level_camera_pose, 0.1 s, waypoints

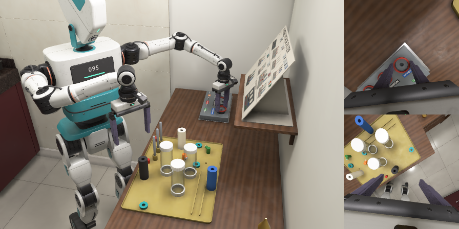R -167 733 1026, 0 100 0, -82 0 -58, 128. L 266 922 1553, 0 100 0, -74 0 -67, 58. Base. Camera 985, -1 53 85, 100 1 0
R458683507500600500418500442128 L566731638500600500426500433058 B500500500

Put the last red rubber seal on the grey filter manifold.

L566732638500600500425500434046
